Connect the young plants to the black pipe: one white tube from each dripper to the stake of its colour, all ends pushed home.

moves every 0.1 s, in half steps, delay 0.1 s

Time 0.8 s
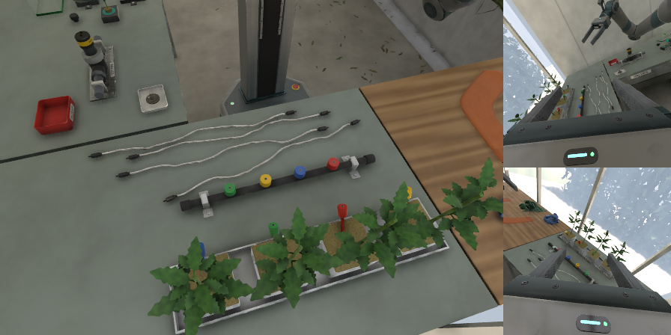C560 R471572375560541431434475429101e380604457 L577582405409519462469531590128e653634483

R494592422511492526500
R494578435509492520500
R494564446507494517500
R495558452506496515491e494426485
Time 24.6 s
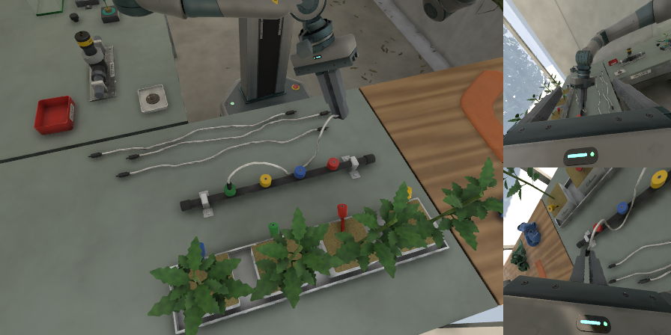C560 R548634359541582461425555536010e437577399 L577582405409519462469531590128e653634483

R420472415459514516500
R420476411459516516500
R420480411460516517500e482500508
R422484410460518519500e491502504
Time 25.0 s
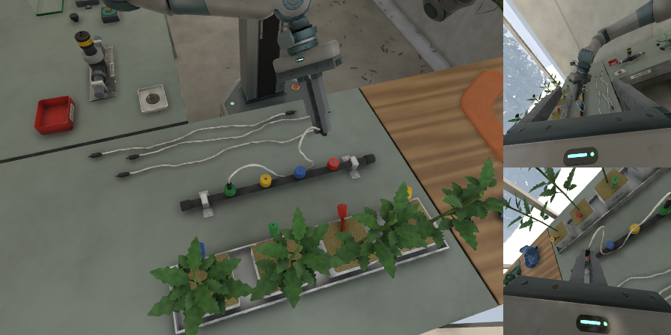C560 R534629343530573438422556528010e431576401 L577582405409519462469531590128e653634483

R424484411460520519500
R427490412461520521500
R430494413464520522500
R437498416465520524500
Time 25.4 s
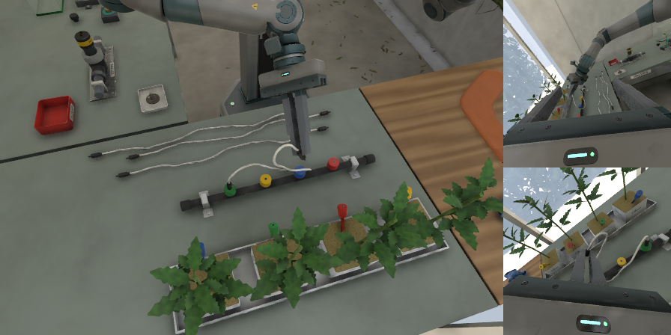C560 R520628326513558420419553525010e429577402 L577582405409519462469531590128e653634483

R443502420465520524500
R454506428467522525500
R461510436470524526500
R471512443473524527500
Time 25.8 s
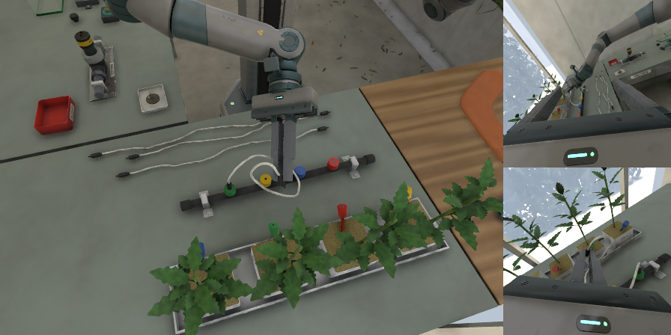C560 R510628312495541409414545525010e434581400 L577582405409519462469531590128e653634483

R477518447476522526500e576530480
R481520451484514518500e559522485
R487522455
R490516472
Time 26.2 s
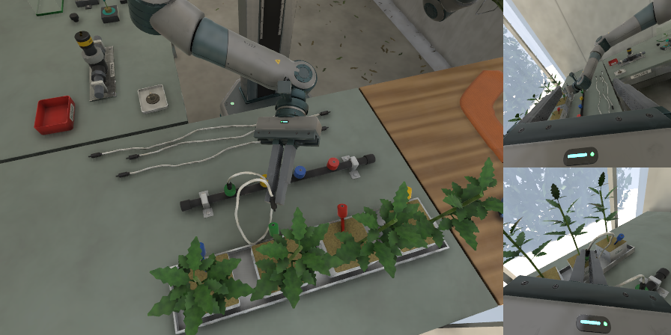C560 R506632301479527406412536530010e445586397 L577582405409519462469531590128e653634483

hold
hold
hold
hold
